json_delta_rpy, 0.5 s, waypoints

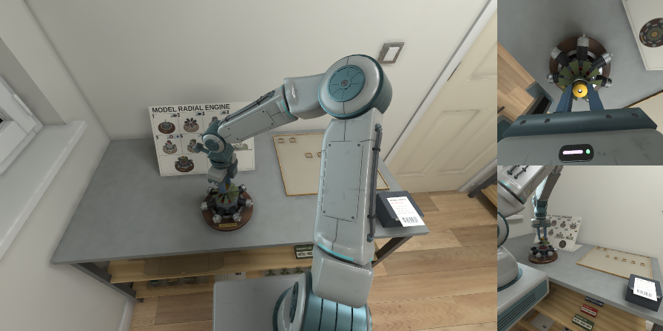R 470 183 148, -1 -1 -100, 88 -48 0, 27. Base. Head -5 48. Camera 1 143 768, 67 -6 -74, -9 -100 0

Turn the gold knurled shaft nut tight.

{"arm": {"position": {"x": 2.2, "y": 1.8, "z": 0.0}, "rotation": {"roll": 0.4, "pitch": -0.8, "yaw": -61.8}, "grip": 0.15}, "head": {"pan": 0.1, "tilt": 0.0}}
